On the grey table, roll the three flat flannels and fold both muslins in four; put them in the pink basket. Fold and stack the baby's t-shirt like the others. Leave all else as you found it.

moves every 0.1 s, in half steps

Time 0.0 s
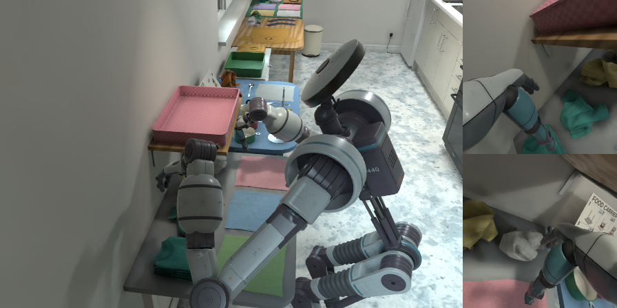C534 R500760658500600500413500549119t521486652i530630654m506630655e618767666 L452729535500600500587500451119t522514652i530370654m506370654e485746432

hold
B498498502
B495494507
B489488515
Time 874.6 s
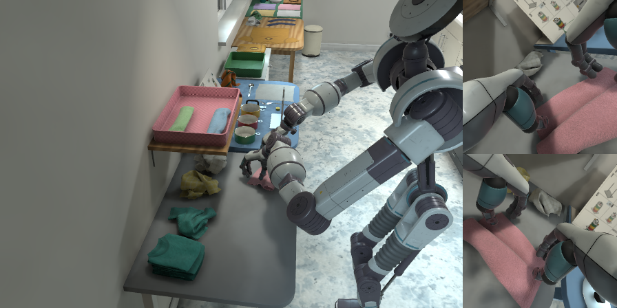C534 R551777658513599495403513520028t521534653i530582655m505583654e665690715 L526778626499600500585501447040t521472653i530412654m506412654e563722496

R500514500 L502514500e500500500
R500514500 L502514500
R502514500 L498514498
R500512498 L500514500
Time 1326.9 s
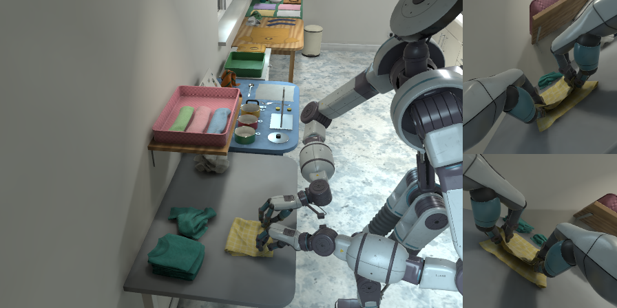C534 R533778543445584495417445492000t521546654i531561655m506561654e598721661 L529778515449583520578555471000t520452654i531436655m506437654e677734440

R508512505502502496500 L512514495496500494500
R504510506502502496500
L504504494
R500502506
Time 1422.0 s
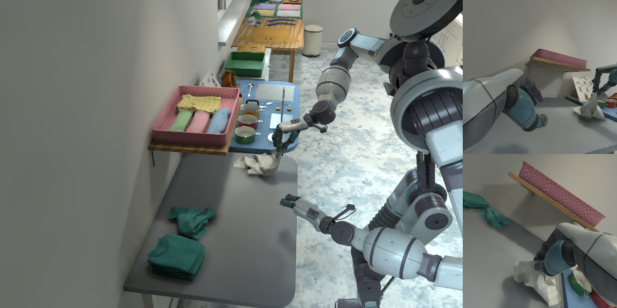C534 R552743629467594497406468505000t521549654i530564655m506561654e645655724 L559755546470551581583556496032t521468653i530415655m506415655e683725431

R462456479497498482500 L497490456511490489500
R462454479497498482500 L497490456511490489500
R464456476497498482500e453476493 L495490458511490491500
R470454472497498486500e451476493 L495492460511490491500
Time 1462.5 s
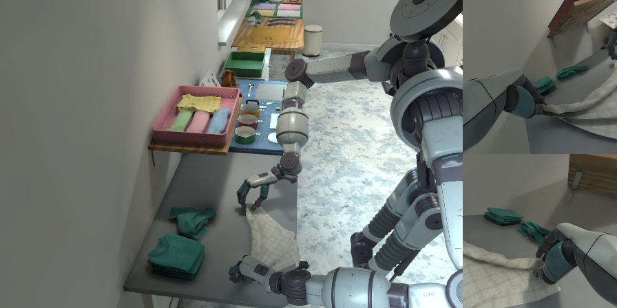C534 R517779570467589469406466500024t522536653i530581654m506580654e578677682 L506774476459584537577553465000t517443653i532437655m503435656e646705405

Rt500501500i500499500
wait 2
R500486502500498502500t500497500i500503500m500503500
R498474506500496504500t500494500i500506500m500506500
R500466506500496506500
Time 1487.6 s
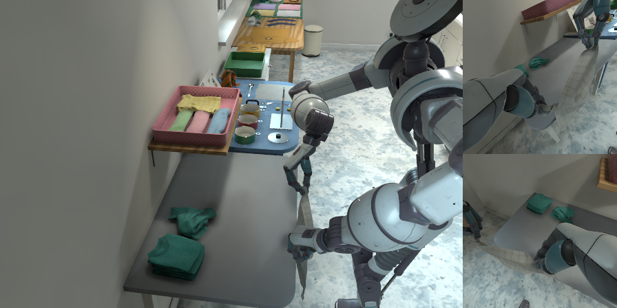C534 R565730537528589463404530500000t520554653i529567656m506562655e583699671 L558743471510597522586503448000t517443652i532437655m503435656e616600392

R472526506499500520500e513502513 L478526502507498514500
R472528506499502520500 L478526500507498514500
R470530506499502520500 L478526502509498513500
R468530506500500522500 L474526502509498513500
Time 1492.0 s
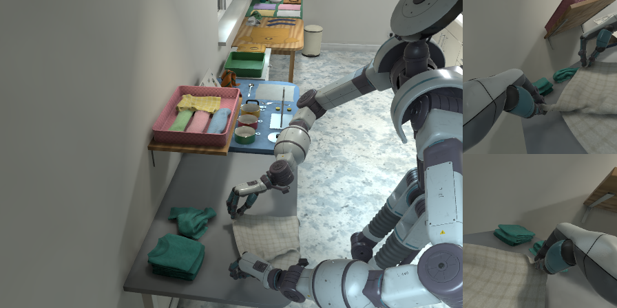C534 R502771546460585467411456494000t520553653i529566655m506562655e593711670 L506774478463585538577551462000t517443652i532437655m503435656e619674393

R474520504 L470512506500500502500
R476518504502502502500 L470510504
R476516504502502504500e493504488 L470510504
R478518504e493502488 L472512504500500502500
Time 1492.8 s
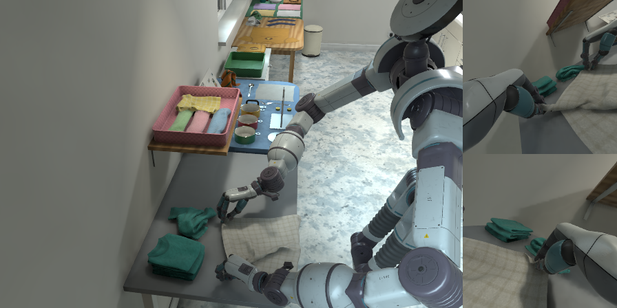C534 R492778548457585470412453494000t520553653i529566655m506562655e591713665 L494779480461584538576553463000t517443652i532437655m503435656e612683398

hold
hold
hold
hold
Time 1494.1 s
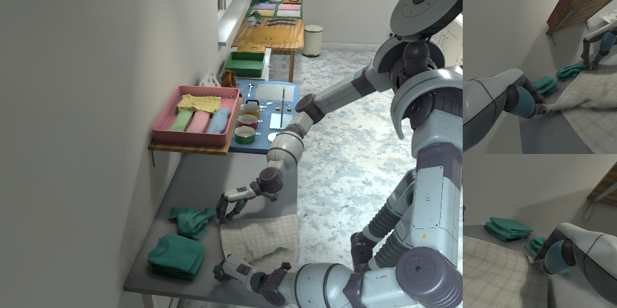C534 R491779548457585469412453494000t520553653i529566655m506562655e591713664 L493779480461584538576553463000t517443653i532437655m503435656e611683398

R502498500t503507496i501495497m500504498 L500498500t506495496i498502497m503500496
R502496500t501486500i501510499m500516499 L500496500t505516500i498487500m501489497
R502496500t501482501i501516501m500517501 L500496500t504520501i499483501m502488498
R500496500t502481501i500516500m500514501 L500496500t504524502i497483500m502486500
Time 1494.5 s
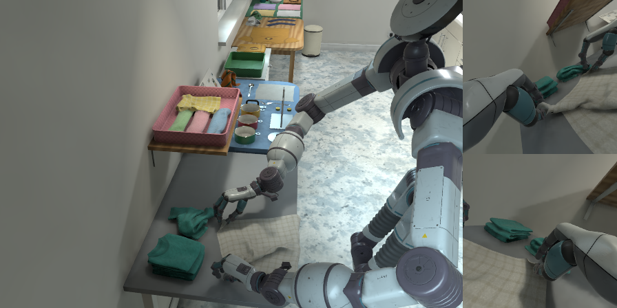C534 R491778548457585470412453494018t521539653i529578655m505578655e591713665 L493778480460583538576553463015t521459653i531423655m506423654e611683398

R500496500t501491500i500507499 L500496500t501512501i498492500m501493501
R500496500t500498500i500501499m500502500 L500496500t500504500i499498500
R502496500 L500496500t499499500
R502496500 L500496500
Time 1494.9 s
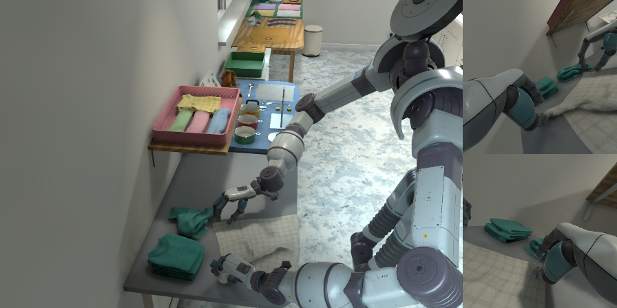C534 R492777548457585470412453494027t521534654i529582654m505582655e591713665 L493777480460583538576553463027t521466653i530418655m506418655e612682398

R502496500i500499500 L500496500
R502496500 L500496500
hold
L500498500
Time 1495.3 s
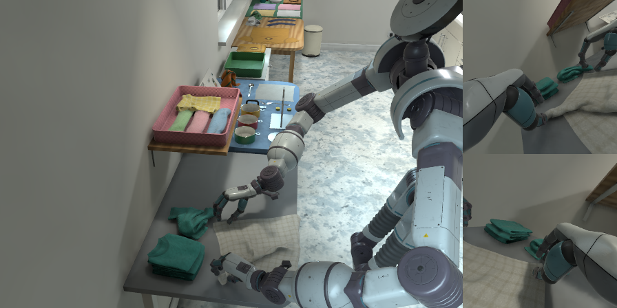C534 R492776548457585470412453494026t521534654i529581654m505582655e591712665 L493776481460584538576553463027t521466653i530418655m506418655e612682398

hold
hold
R500490498t500497500i500503500m500503500 L500490500t500504500i500497500m500496500e498490496
R500482498t500494500i500507500m500506500 L500482500t500507500i500493500m500493500
R500476500t500494500m500506500e493486509 L500476500i500494500
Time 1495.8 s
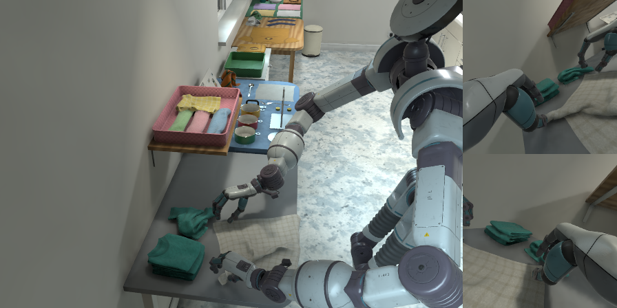C534 R492774548457585469412453494035t521530654i529586654m505586655e591712666 L493774480460584538576553463037t521470653i530413655m506413655e612680397

R502478502e493486509 L502478500m500497500
R502476500e493488509 L500478500
R502478500e496490506 L500480500
R506480502e499490508 L504480502
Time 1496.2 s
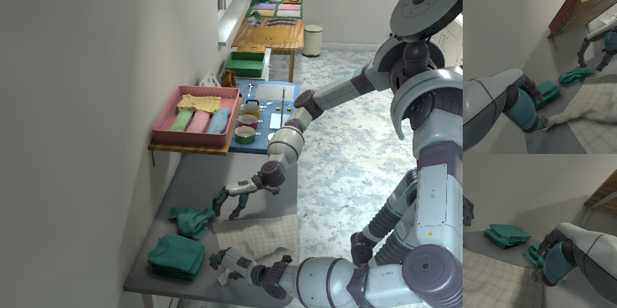C534 R492770548457585470412453494040t521528654i529588654m505588655e589710667 L493770480460584538576553463040t521472653i530412655m506412655e613678396

R512478503500500502500e503490512 L510476499t500501500i500499500m500499500
R528482504502500504500t500496500i500504500m500504500e511498515 L522480498t500505500i500495500m500495500
R541482507502500506500t500493500i500507500m500507500e519504519 L532482498500500502500t500508500i500492500m500492500
R551482509502500506500t500490500i500510500m500510500e526506522 L540482499500498504500t500510500i500490500m500490500
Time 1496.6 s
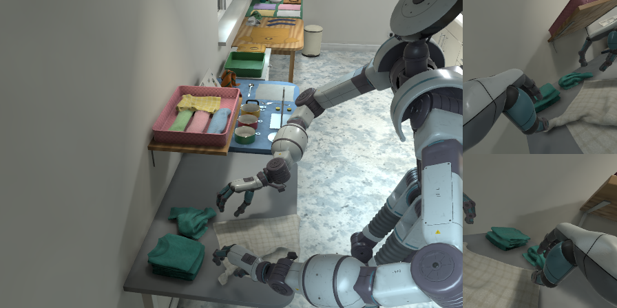C534 R498765549454584471413451493050t521523654i530593654m505594655e591709670 L498766480460583538576554463053t521478653i530405655m506405655e616675394

R555484510504502506500t500489500i500510500m500510500e528506524 L546482497500498504500t500511500i500490500m500490500
R559484510505502508500t500491500i500508500m500508500e530508522 L548482497500500504500
R559484510503500508500e530506524 L548482497500500504500
R559486512502500506500e532506524 L548484499
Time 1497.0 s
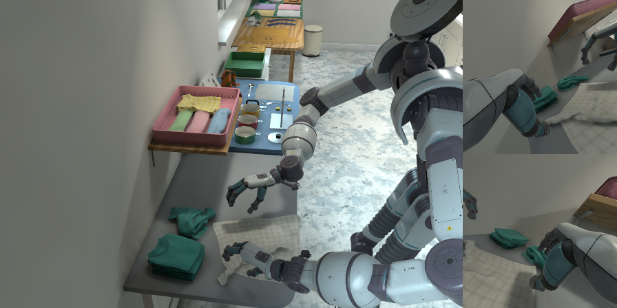C534 R510762551450582473416447493069t521513654i530603654m505603655e598710675 L508762479457582538575556463070t521487653i530397655m506397655e621668390

R557484510504500506500e529506520 L548484499502500504500
R559484510505502508500e529506520 L546482499502500504500
R559486510505502508500 L548486499500500504500
R559490512505502508500 L548488499
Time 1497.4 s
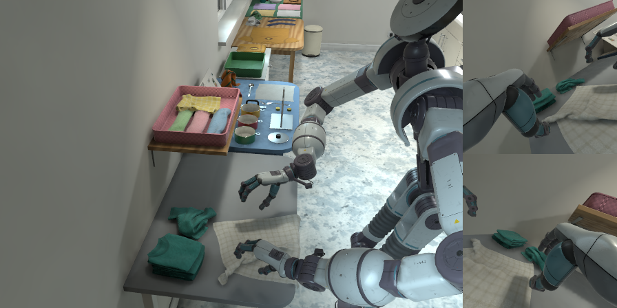C534 R522759554446580476419443492070t521513654i530603654m505603655e604711679 L517758479455581538573558464070t521487653i530397655m506397655e623660387

R559490510504500506500i500501500e533508516 L550490499500500504500i500499500m500499500
R563500508502502506500t501498500i500503500m501502500e533510514 L552496496500498504500t501502500i500497500m500497500
R565504508503502508500e535514510 L554502496500496506500
R569512505502502506500m500502500e538520505 L558510498500496506500t500502500
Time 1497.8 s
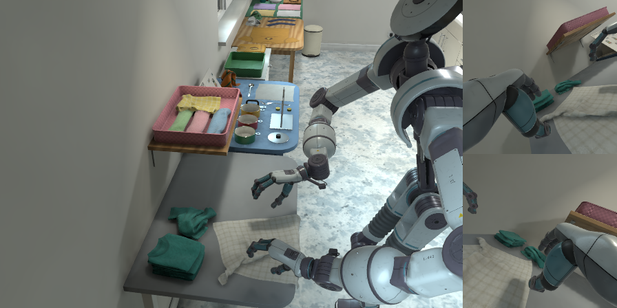C534 R535758556442578478421439492074t522511654i530606654m506605655e611713682 L528758478451579537572560466074t521489653i530394655m506394655e625653386

R567512505504504506500e538522505 L558514498501498508500
R567514505505504508500e540520503 L556512498501498508500
R569516507505504508500e540520501 L558514496500496506500
R567514505503504508500e540520503 L558514496502496506500
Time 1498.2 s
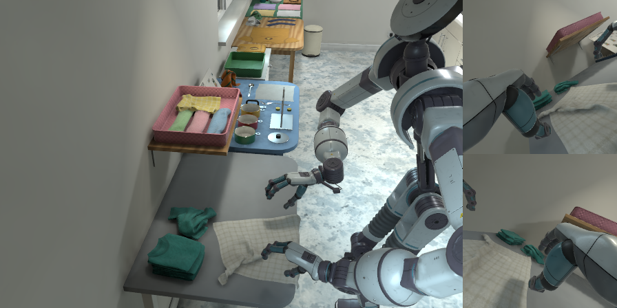C534 R548760557438576481424435492074t522511654i530606654m506606655e619717683 L540760477446576536570564468075t521490653i530394655m506394655e626651385

R569516505502502506500e540520501 L560516498502498506500
R567516505502502506500e540518501 L558514498501498508500
R567514505505504508500e540518499 L556514498501496508500
R567516505505504508500e540518495 L558516498500496506500
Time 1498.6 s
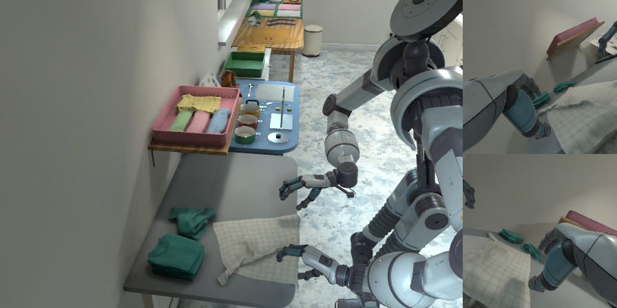C534 R562763559433573484427432492074t522511654i530606654m506606655e627721684 L551763477441573535567568470075t521490653i530394655m506394655e628652385

R564518504502504506500e538518495 L556518498500496506500
R558522502502504506500e534520492 L554522498498496506500
R552526498505504508500e531522486 L550526501499494508500
R548528497505504508500e529524482 L548528503499492508500
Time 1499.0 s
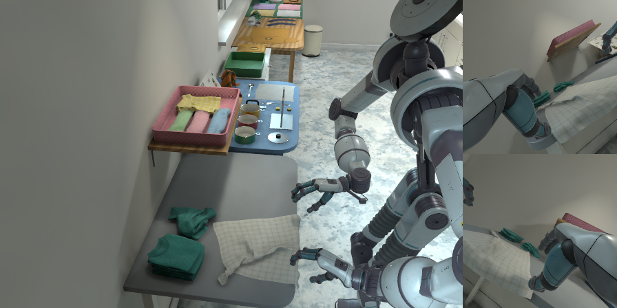C534 R574768559430570488430429492074t522511654i530606654m506606655e635725682 L562767476437570532564571472075t521490653i530394655m506394655e631656386

R546530497505504508500e527522482 L546528503499492508500
R548532497504506506500e527524480 L546530503499492508500
R542528497504506506500 L544528503499492508500
R528518498 L530520504
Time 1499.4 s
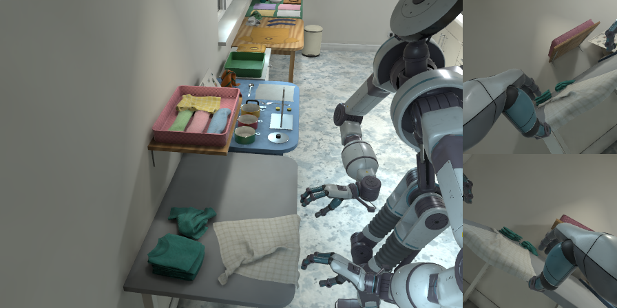C534 R582773559426567492433426493074t522511654i530606654m506606655e640730678 L571773477431567528562574475075t521490653i530394655m506394655e635665387

R510508499
R500500500500500500500
hold
hold
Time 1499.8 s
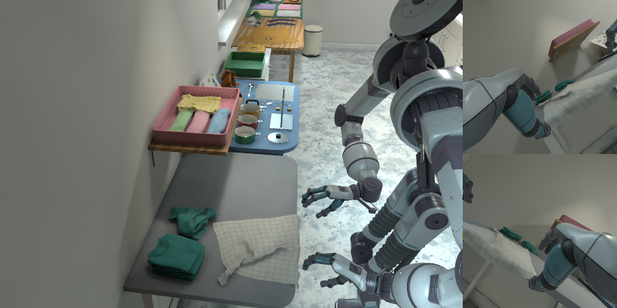C534 R583774559426567492433426493074t522511654i530606654m506606655e641730678 L571773477431567528562574475075t521490653i530394655m506394655e636666387

hold
R494514498500500504500t500496500i500503500m500504500 L494516504502500504500t500503500i500497500m500497500
R486530497499500508500t500493500i500506500m500507500 L489532509503500508500t500507500i500494500m500494500
R482538495499500510500 L485544511503500510500t500506500
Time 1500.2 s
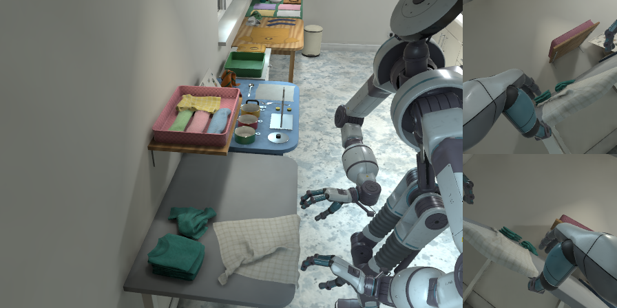C534 R581777558424564492436423493084t522506654i530610654m506611655e641731677 L570777478429564529559577476084t521494653i530390655m506390655e637671388

R482536497499500510500 L485540509503500508500
R482534497499500510500e487508483 L485538511505500508500
R482530499499500508500i500501500 L485534511505500508500i500499500m500499500
R480524497500500506500 L483528509
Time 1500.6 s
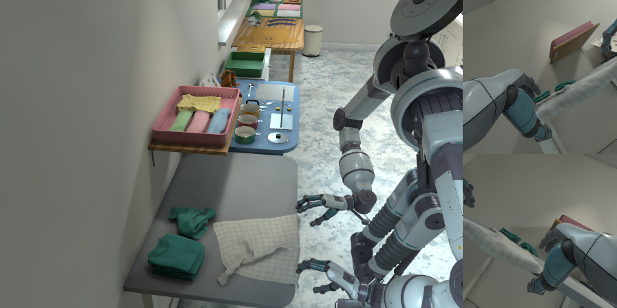C534 R577783558420559491442419494088t522504654i530612654m506612655e639733673 L567784480425559531554581478088t521496653i530388655m506388655e640682392

R482520499 L480520507
R480512499 L480514507
R480510501 L482512505
R480510501 L482512505
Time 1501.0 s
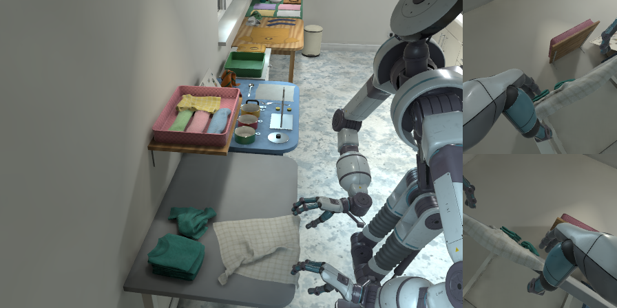C534 R573786558419558492442419494088t522504654i530612654m506612655e637734672 L563787482425559531555581478088t521496653i530388655m506388655e640686394

R480508501 L480510505
R478506500 L480508505
R480506501i500499500m500499500 L480508505
R482506501t500501500i500498500e486498499 L480506505e490510505
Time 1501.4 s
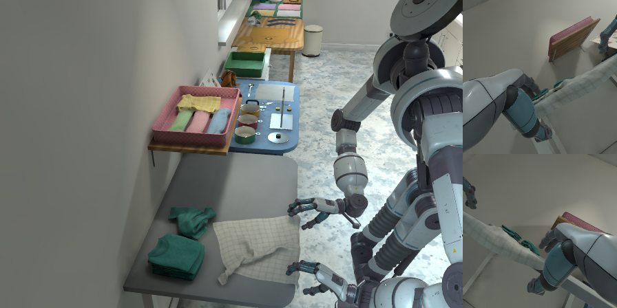C534 R569788558419558492442419494087t522504654i530612654m506612655e636734671 L558789483425559531555581478088t521496653i530388655m506388655e639689396

R484504501t500506500i500495500m500498499 L480502503e488506505
R482500501t500499500i500499500m500500499 L480500503e490504503
R484500503t500499500i500502500 L480500503
R486502503m500501500 L482500503
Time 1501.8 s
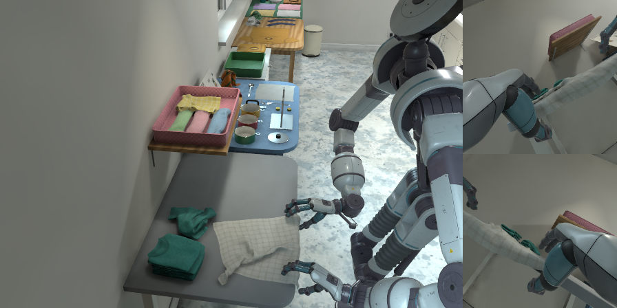C534 R566788558419559492442419494086t522505654i530611655m506612654e634733671 L554790483425559531555581478088t521496653i530388655m506388655e638690396

R486498503i500501500m500500501 L480496503
R484498501 L480498503
R486500501 L480500503
R486500501 L482498501
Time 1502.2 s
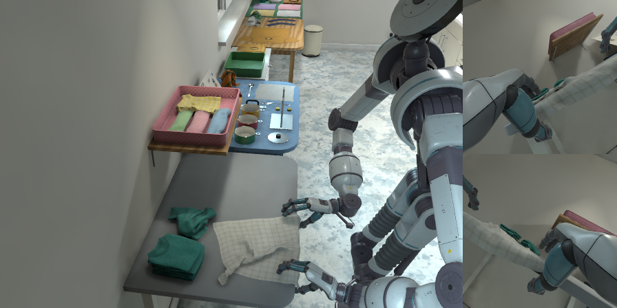C534 R563788559419559492442419494086t522505654i530611654m506612655e633733671 L550789484425559531555581478088t521496653i530388655m506388655e636691397

R490500503i500498500m500498500 L488496501t500498500i500501500m500502500
R494496502t500503500i500495500m500495500 L494492500t500495500i500504500m500505500
R500494500 L498492500
R504494500 L504490500t500499500i500499500m500501500
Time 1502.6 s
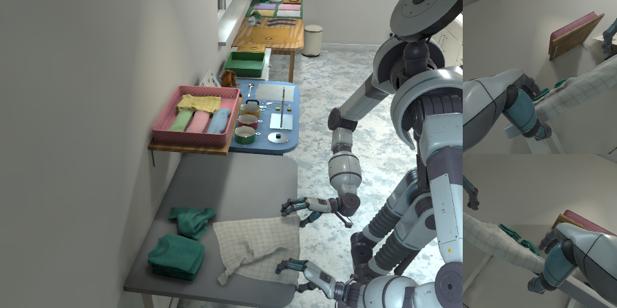C534 R562787559419559492442419494079t522507654i530607654m506607655e632733671 L549788484425559531555581478080t521492653i530391655m506392655e636690396

R508494499t500504500i500497500m500497500 L508490499t500493500i500503500m500502500
R508494499t500503500i500495500m500495500 L510492497t500499500i500501500
R508494499t500503500m500495500 L510494497t500496500i500504500m500505500
R508494499t500503500i500497500 L512494497t500497500i500504500m500505500
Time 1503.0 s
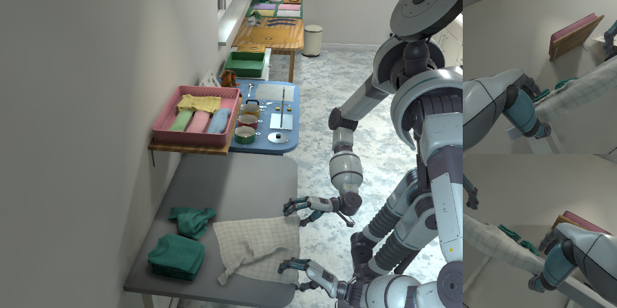C534 R563786559419559492442419494071t522510654i530602654m506602655e633732672 L551786484425559531555581478074t521489653i530393655m506395655e636689395

R508494499t500503500 L514494497
R508496499t500503500 L514496497t500497500i500501500m500501500
R506496500i500498500m500498500 L512496497t501488499i500507499m500504499
R506496500t500511499i500491500m500495499e496498502 L510496499t500499500i500501500m500502500
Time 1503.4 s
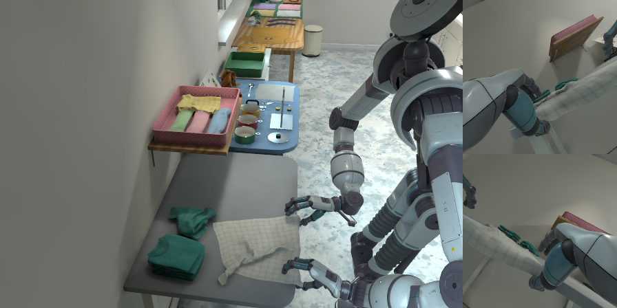C534 R565785559419559492442419494066t522514654i530600655m506600655e634732672 L554785483425559531555581478060t522480653i530399654m506400654e637687395

R506496500t500502500i500497500m500497500 L510496499t500499500i500502500m500504500
R506496500m500499500 L510496497t499500500i500504500m500504500
R506494500t500505500i500497500m500497500 L510496497t500493500m500502500
R506494500t500507499i500495499 L510496497t501480498i500512499m500505499
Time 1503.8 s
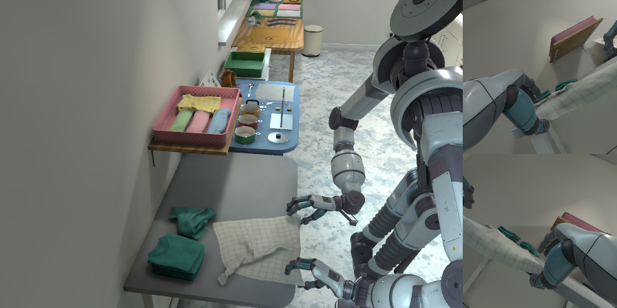C534 R566784559419559492442419494055t522520653i530595655m506596654e634732673 L556784483425559531555581478054t522478653i530403654m506403654e637686394

R506496500t500508499i500495499m500497499 L510496499t500500501i500501500m500502500
R506496500t499500500i500499500m500498500 L510494497t500502500i500502500m500504500
R506496500t499501500i500499501m500496500 L510494497t500501500i500501500m500500501
R506494500t500506499i500497500m500498500 L510494497t500490499i500507500m500502500
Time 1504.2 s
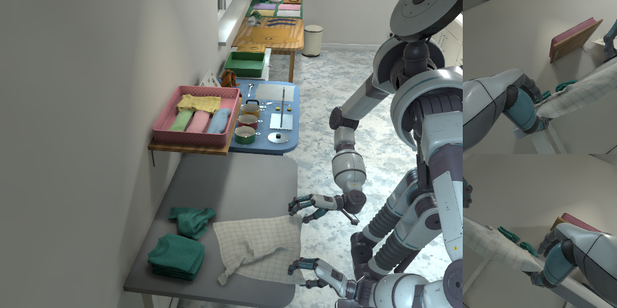C534 R567783559419559492442419494048t521524653i529592654m506592654e634732673 L558783482425559531555581478045t522473653i530408654m506406654e638684393

R506494500t501519497i500489498m500495499 L508494499t500501500i500500501m500501500
Rt500500501i501500500m500499500 L506496500t500501500i500500501
Ri500503501 Lt500505501i500499500m500502500
hold
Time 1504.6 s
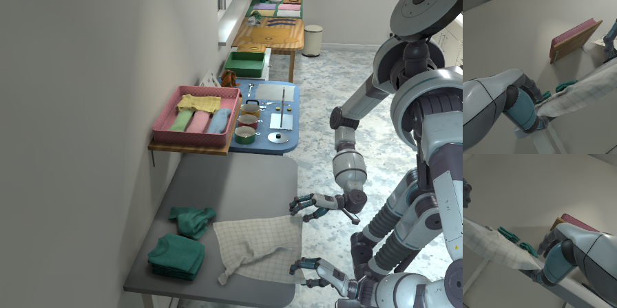C534 R568782559419559492442419494043t521527653i530590654m506591654e635732673 L559782482425559530555581478044t522474653i530409655m506408654e638683393

Rt500497500
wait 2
R502502500t500503500i500498500m500498500 L500502500t500497500i500503500m500502500
Rm500499500 L502504498t500495499i500502500m500501500
R504502502t501513498i500492499m500497500 Lt501486497i500508498m500504499
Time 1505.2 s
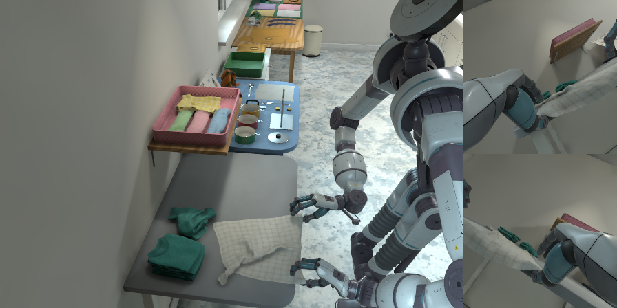C534 R568783559419559492442419494040t521528653i529588654m506590654e635732673 L559783482425559531555581478039t522471653i530412655m506410654e638684393

R504502502t500502500i500498500 L502502498t500498500i500502500m500502500
Rt500502500i500496500m500496500 L502502500t499499501i500503501m500504501
R502502500t500501501i500497501m500496501 L502502500t499501501i500502501m500504501
R502502500i500496500m500496500 L502502498t500497500i500505500m500505500
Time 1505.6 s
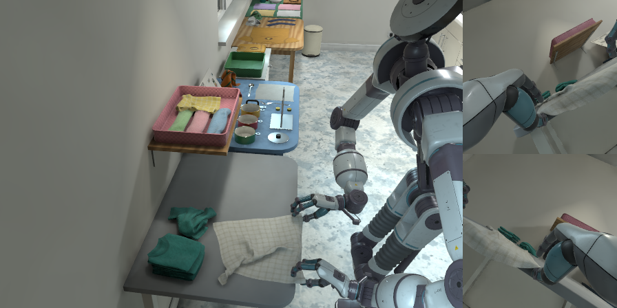C534 R569783559419558492442419494030t522533653i529583655m506585655e635732673 L560783482425559531555581478030t521467653i530417655m506415655e638684393

R504502500t500503500i500495500m500495500 L502502498t500496500i500506500m500506500
Rt500504500i500496500m500495500 L502502498t500496500i500505500m500505500
R502502502t500504500i500495500m500495500 L502502500t500497500i500505500m500505500
R502502502t500504500m500495500 L502502500t500496500m500505500
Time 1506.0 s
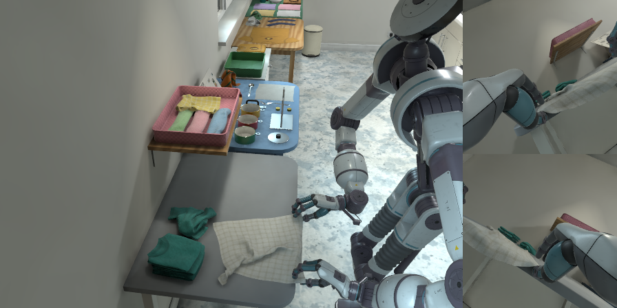C534 R569783559419559492442419494019t522538653i529577655m506579654e636732673 L560784482425559531555581478019t522463653i530423655m506422655e638684393

R504502502t499504500i500496500m500495500 L502504500t500496500i500504500m500505500
R504502500t499504500i500495500m500495500 L502504498t500496500i500506500m500505500
R504502500t500504500i500495500m500495500 L504502498t500496500i500506500m500506500
R504502500t500505500i500494500m500495500 L504502498t500496500i500506500m500506500
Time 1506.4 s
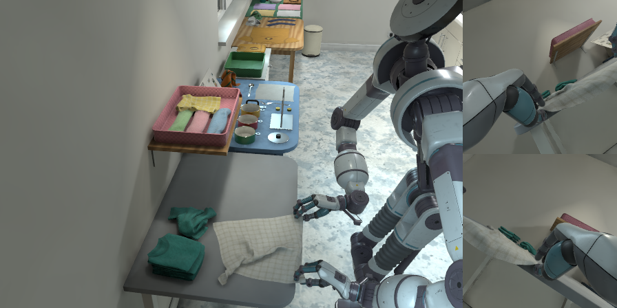C534 R570784559419559492442419494009t521543653i529571655m506572655e636732673 L561784481425559531555581478008t522458653i530430655m506429655e639684393

R504502502t500505500i500494500m500495500 L504500498t500496500i500506500m500506500
Rt500505500i500494500m500495500 Lt499496500i500506500m500506500
Rt500505500i500494500m500495500 Lt499496500i500507499m500506499
R500500500t500505500i500494499m500495500 Lt500495500i500506499m500506499
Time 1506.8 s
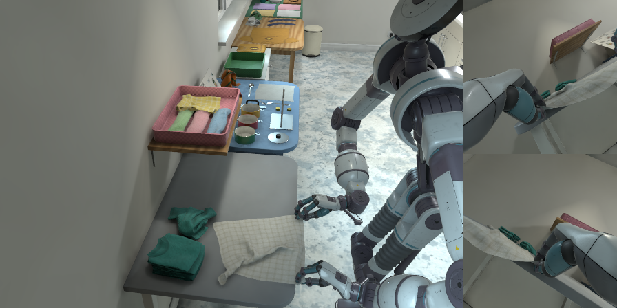C534 R571784559419559492442419494000t521547654i529566656m506566655e636732673 L561784481425559531555581478000t521454654i530436655m506436655e639684393

Rt500506500m500494500 Lt500494500
Rt500507498i500493498m500498499 Lt500493499
Rt502519493i499485494m500494497 Lt501487496i499510496m500503498
Rt503531488i499477491m501491495 Lt503476491i499518493m500508496
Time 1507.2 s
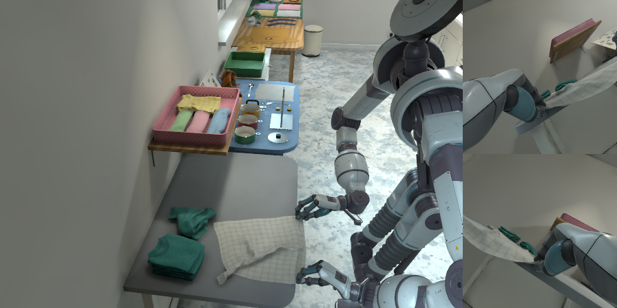C534 R571784559419559492442419494000t521548654i529565656m506562654e636732673 L561784481425559531555581478000t521453654i530435656m506439654e639684393

Rt504536485i499474489m501490495 Lt504465484i498526488m501511494
Lt504466485
Rt505535484 Li496525489
hold
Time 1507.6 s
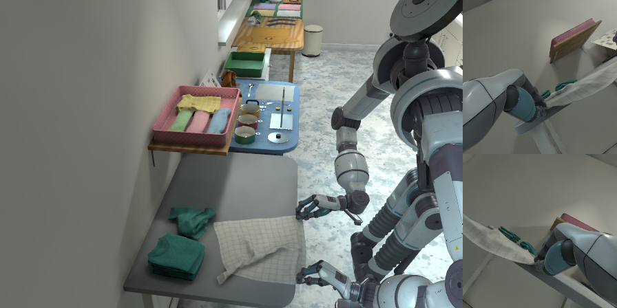C534 R571784559419559492442419494000t521548654i529564655m506560653e636732673 L561784481425559531555581478000t521452654i531436655m507441653e639684393

hold
hold
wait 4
R500486498500498494500 L498486500498500496500
R500472498499498490500e491486517 L496470500497502490500
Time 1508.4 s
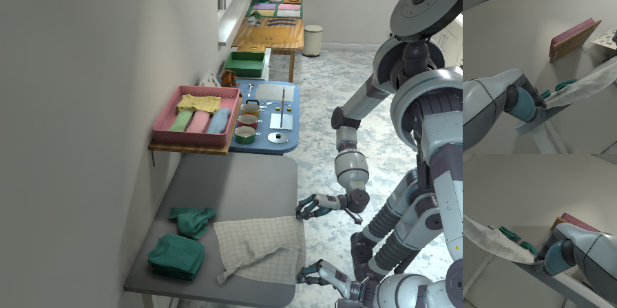C534 R571782559421560491440420493000t520549654i529564655m506560653e636732674 L561783481426561530556580477000t521452654i531438655m507441653e638683393

R498462498499498486500e489482519 L494460498497502488500
R498464498499498486500e491482519 L494462498497502486500
R494462496499498486500 L494462498497502486500
R492460497499498486500 L490458499497502486500
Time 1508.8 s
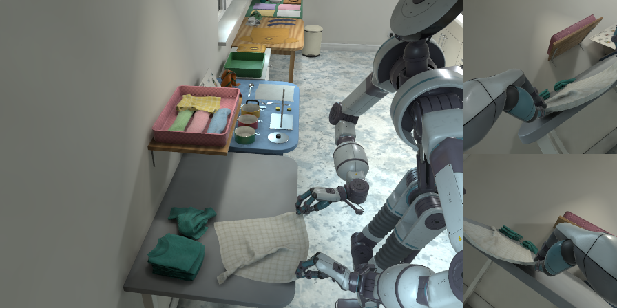C534 R570775558427568490433427493000t520549654i529564655m506560653e635729678 L560775481433568530563573475000t521452654i531438655m507441653e635672389

R488460497499498484500 L486458499497502486500
R484458499499498482500 L482458499497502482500
R480458497497498482500e475480516 L480458497497502480500
R478456500497498482500 L478456498497502480500
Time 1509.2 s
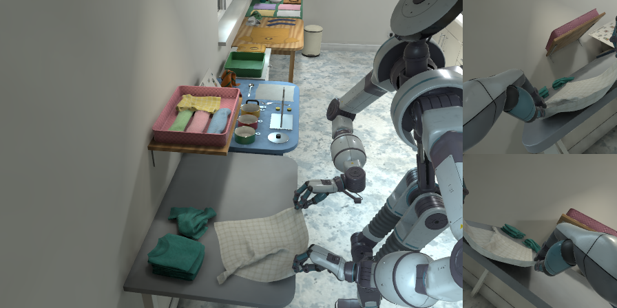C534 R567767558436576488424435493000t520549654i529564655m506560653e632725681 L557767480442577529571564472000t521452654i531438655m507441653e631659386

R476454500499498480500 L476454498497502480500
R478454498499498480500 L476454500495502480500
R476454498499500480500e466482504 L476454500495502482500
R476456498499500480500e462480505 L476456500497502482500
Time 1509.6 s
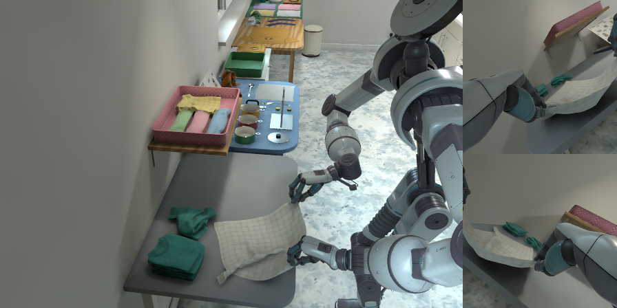C534 R563758558448584487416446493000t520549654i529564655m506560653e626722683 L552758480453584527579553469000t521451654i531438655m507441653e626645385

R474456498499498480500e460480503 L476458498497500480500
R478458498499498480500e462480503 L476458498495500480500
R478458498499500480500e462482499 L478458498495500480500
R478454498499500482500e462480497 L478456498497500482500
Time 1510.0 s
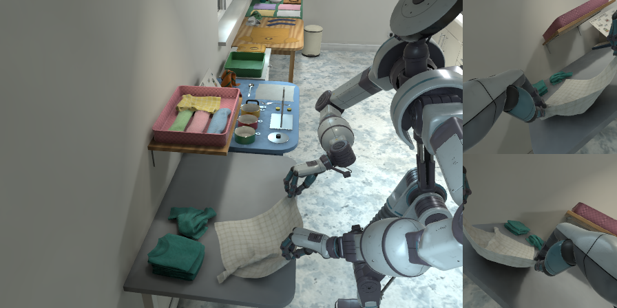C534 R559750557460590486409459492000t520549654i529564655m506560653e618717683 L548750480466591524585541468000t521451654i531438655m507441654e623632385

R478458498499500482500e462480497 L480458497497500482500
R480460497499500482500e462480497 L478460498497500484500
R478460498499500484500e460480495 L478458498497500484500
R480460497499500484500e459480493 L478460498497500484500
